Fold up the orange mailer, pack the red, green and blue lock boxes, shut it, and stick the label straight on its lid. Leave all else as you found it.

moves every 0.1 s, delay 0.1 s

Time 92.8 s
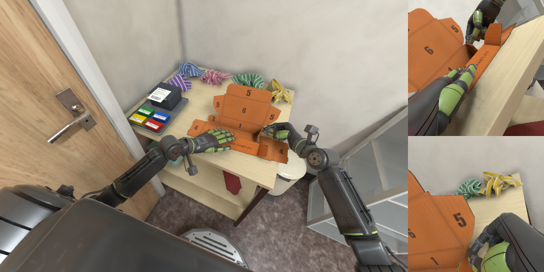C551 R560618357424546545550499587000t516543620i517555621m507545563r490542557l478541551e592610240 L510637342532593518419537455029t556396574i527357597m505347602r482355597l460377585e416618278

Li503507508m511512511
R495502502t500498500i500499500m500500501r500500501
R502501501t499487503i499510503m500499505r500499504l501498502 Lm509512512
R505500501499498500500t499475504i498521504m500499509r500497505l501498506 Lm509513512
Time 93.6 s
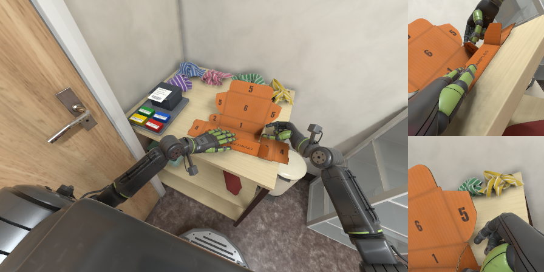C551 R563618357422547542547500588033t515513624i515579625m506543573r490541562l478539557e595608241 L510637341532593518418537456030t556396574i527356596m507345600r482355597l460377585e416617278

R504500503500498500500m500500501r500500502l500500502 Lm506515515
R504500503500498500500t501499500r500500502 Lm506515514
R504500502500497500500t501501500r500500502
R504500503500497500500t500504501
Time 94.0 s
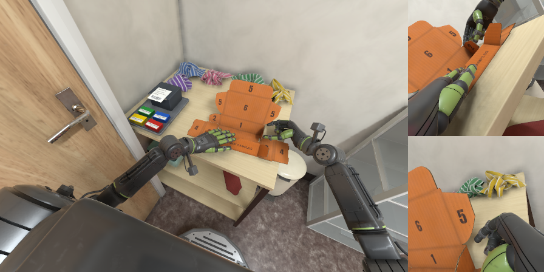C551 R564618358420547539543500590039t515508624i515579625m506543574r490541565l478539559e597606242 L510637341532593518418537456030t556396574i527356597m506346601r482355597l460377585e416617278

R504500503500497500500t500506500 Lm506515514
R504499503500497500500t500505500
R504499503499498500500 Lm506515514
R504499503500498500500 Lm506515514
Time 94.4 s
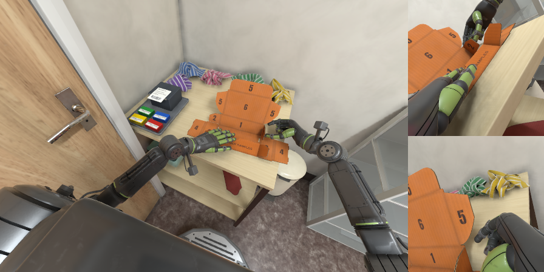C551 R566618359419547535539500592033t515513624i515579625m506543574r490541566l478539559e597605244 L510637341532593518418537456029t556396574i527356597m505346601r482355597l460377585e416617278

R504501502500497500500
R503500502 Li502508507m506515514
R503500502500498500500
hold
